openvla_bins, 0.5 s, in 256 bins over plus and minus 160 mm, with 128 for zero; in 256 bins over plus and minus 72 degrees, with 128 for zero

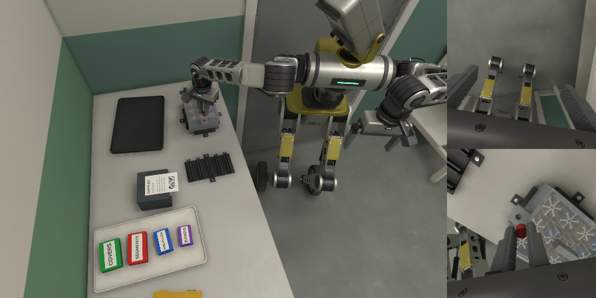R -78 -149 1082, -2 58 82, -90 -36 24, 15. L 416 -10 791, -1 58 81, -100 -6 3, 110. Base. Camera 934, 1 -58 -81

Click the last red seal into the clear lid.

129 135 131 128 128 128 0 128 128 128 128 128 128 255 128 128 128
